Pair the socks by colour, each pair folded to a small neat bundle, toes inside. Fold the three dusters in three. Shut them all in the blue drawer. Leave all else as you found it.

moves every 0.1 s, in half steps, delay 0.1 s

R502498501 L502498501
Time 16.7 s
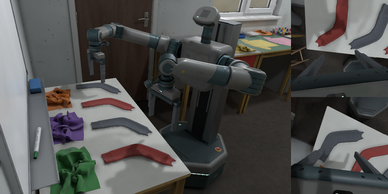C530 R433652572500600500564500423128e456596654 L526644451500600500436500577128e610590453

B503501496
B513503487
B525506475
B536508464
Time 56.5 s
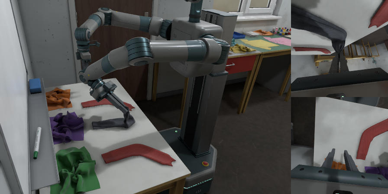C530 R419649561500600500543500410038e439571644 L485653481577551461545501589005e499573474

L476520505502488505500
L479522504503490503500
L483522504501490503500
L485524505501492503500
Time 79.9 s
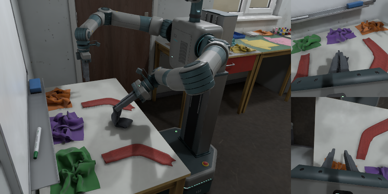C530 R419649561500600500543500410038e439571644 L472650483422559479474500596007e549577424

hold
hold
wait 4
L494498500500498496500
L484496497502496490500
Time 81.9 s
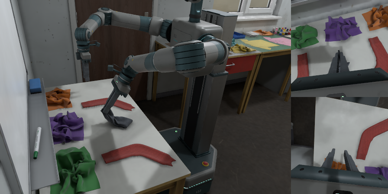C530 R419649561500600500543500410038e439571644 L458652479455588483467501594007e540559432

L483518495511498468500e466490525
L484518496513498469500
L484518496513498469500
L484518496511498468500
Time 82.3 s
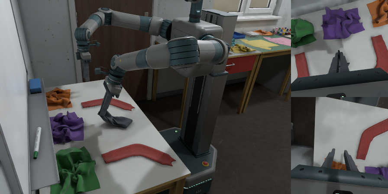C530 R419649561500600500543500410038e439570644 L455656478471595489466500594007e534559436

L485518494511498468500
L486518496511498468500
L489522495512498466500
L488522497512498466500
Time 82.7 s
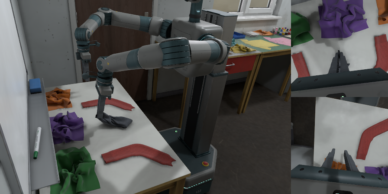C530 R419649561500600500543500410038e439570644 L452659477489599495465501594007e527562440

L488522497514498467500
L490522498513498469500
L493522497513500469500
L494520498511500470500
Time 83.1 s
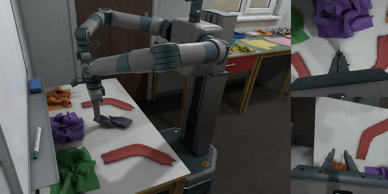C530 R419649561500600500543500410038e439570644 L450663476508600503464500593007e520569446

L496518498511500470500
L498520499511500470500
L498520499511500470500
L498520499510500472500
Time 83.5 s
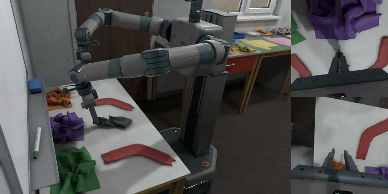C530 R419649561500600500543500410038e439570644 L449666476525596509464501593007e512577453

L500516500510500476500
L502512501508500482500
L502506501505500489500
hold
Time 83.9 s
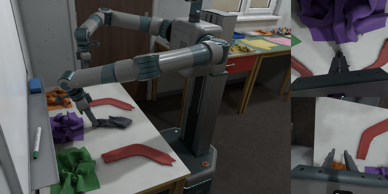C530 R419649561500600500543500410038e439570644 L448669476537592514464500593007e506584461

hold
hold
hold
L504498500501500498514
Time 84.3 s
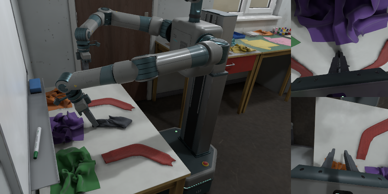C530 R419649561500600500543500410038e439570644 L448669476539591515464500593007e505585462

hold
hold
L502498501
L502498501500500500521
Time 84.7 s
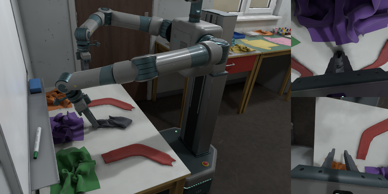C530 R419649561500600500543500410038e439570644 L449669476539591515464500593021e505585462

hold
L502498501499500502520
hold
L504496500500500500504
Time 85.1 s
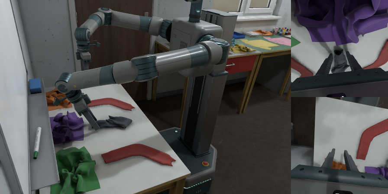C530 R419649561500600500543500410038e439570644 L448669476539591515464500593062e505585462

L508482501501504498500e493490510
L513466505502512496504
L518450510502520496500
L525444513502528494500
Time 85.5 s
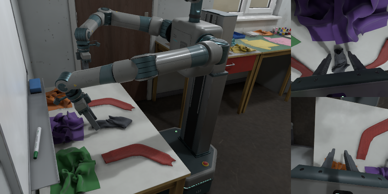C530 R419649561500600500543500410038e439571644 L449666476540590514467500594070e505582462

L532452516500534494500
L540462519501540492500
L546474526501544492500
L547480527501546492500
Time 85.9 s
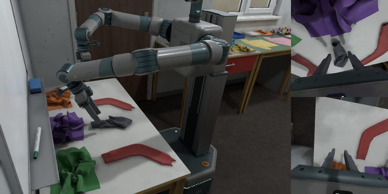C530 R419649561500600500543500410038e439571644 L454659479545589506485500599070e505577462

L546486526500544494500e495480507
L538488523500536494500
L527492514500524496500
hold
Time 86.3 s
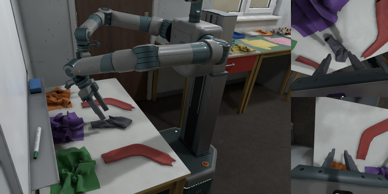C530 R419649561500600500543500410038e439571644 L460657483549587496508500600070e506573462

hold
L504498502
hold
hold
hold
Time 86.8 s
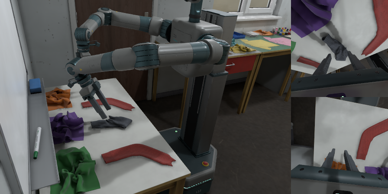C530 R419649561500600500543500410038e439571644 L461657483549587494512500599070e506573462

L516508503500510500500
L530518506500520500500
L542528509500528500500
L544532510500528500500
L534532508500520500500
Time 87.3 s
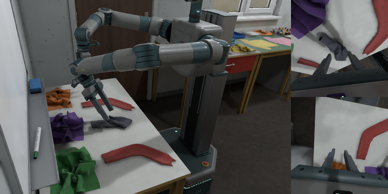C530 R419649561500600500543500410038e439571644 L465660484548587489522500598070e507573460

L522530505500512500500
L512524503
L509518499
hold
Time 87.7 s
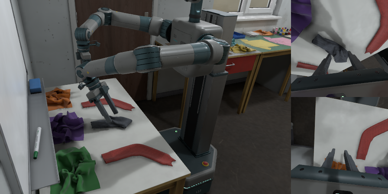C530 R419649561500600500543500410038e439571644 L469665485548587485529500596070e507575459

L504504500
hold
L502500501500500500487
hold
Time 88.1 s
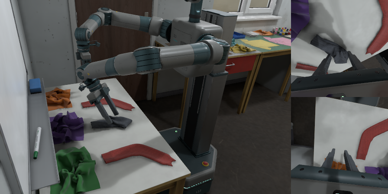C530 R419649561500600500543500410038e439571644 L469666485548587485529500596070e507576459

hold
hold
L503498499500500500489
hold
